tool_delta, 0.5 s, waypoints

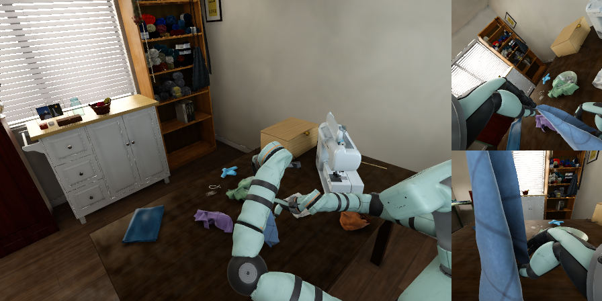R 97 700 742, -71 67 -21, -36 -9 93, 28, tips 13 19 104, 18 60 106, 3 60 105. L 73 487 715, -7 97 25, 31 26 -92, 0, tips 10 -32 106, 19 -40 105, 4 -41 105. Base. Camera 845, -4 47 88, 100 8 0

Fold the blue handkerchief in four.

R504500500500500500489t500505500i500494500m500495500 Lt503484495i498507497m500503498 B500500500
